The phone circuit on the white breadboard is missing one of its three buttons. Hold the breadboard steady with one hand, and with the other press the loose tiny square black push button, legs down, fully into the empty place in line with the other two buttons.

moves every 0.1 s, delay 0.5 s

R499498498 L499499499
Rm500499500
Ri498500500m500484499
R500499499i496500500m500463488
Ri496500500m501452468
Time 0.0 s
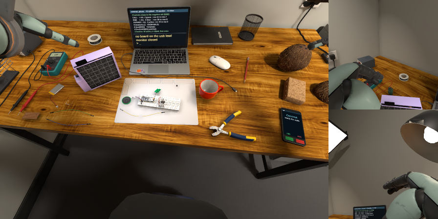C558 R574544324408532524509457590081t513490603i518589604m503590605e633536223 L442546323533571563584508447081t513510603i518411604m503411605e383505249

Ri497500500m502463463
Rm502482472
Rm501495487
Rm500498494
Rm500500495
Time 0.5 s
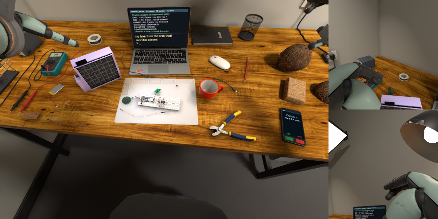C558 R574544324408532524509457590074t513490603i515589604m503564600e633536223 L442546323533571562584508447081t513510603i518411604m503411605e383505249

Lm500501500
Li498500500m500516499
Li496500500m500537488
Li496500500m501548468
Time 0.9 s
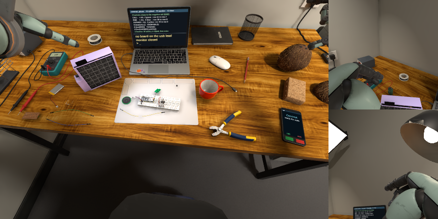C558 R574544324408532524509457590061t513490603i513589604m505536566e633536223 L442546323533571562584508447081t513510603i518411604m503411605e383505249

Li497500500m502537463
Lm502518472
hold
Lm500502494
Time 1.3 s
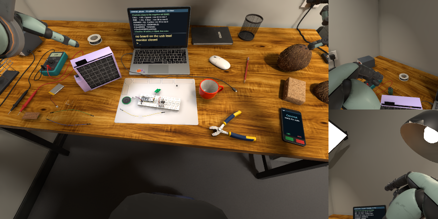C558 R574544324408532524509457590061t513489603i513589604m505537562e633536223 L442546323533571562584508447081t513510603i517411604m503419605e383505249

Lm500500496
L499498499500499499500m500500496
L496498501500497494500m500499498
L492499503501493486500e494506497
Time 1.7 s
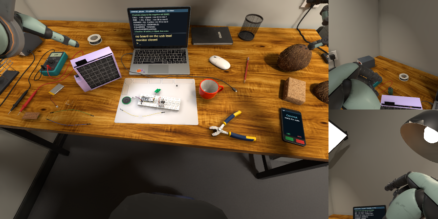C558 R574544324408532524509457590061t513489603i513589604m505537562e633536223 L442546323533571562584508447061t513511603i513411604m505464567e383505249

L488500506501489478500e491509495
L484501508500484469500e488514495
L482504510500480461500e486520496
L484507513499477454500e485525498
